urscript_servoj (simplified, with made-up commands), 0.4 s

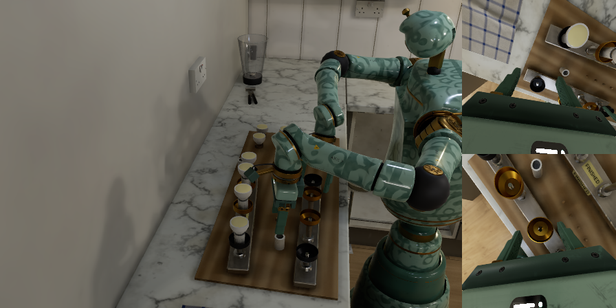R joints 110 -17 -101 80 117 -72 49, 374 223 1051, 12 30 -95, 93 -36 0, 72. L joints 127 76 -112 95 132 -114 66, 450 486 1116, 10 2 -99, 20 -98 0, 72. Torso joints 358. Base. Camera 373 1375 1821, 18 -84 -51, -98 -20 -1
right: servoj([1.9126, -0.2936, -1.7614, 1.3992, 2.0333, -1.2588, 0.8466])
right: rq_move(89)
left: servoj([2.2155, 1.3317, -1.9492, 1.6524, 2.3038, -1.9816, 1.1577])
left: rq_move(88)
set_torso([0.358])
set_base([0.000, 0.000, 0.0000])

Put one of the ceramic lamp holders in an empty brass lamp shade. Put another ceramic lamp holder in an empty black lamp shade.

right: servoj([1.9451, -0.2879, -1.7302, 1.3939, 2.0779, -1.2951, 0.8445])
set_base([0.000, 0.000, -0.0001])
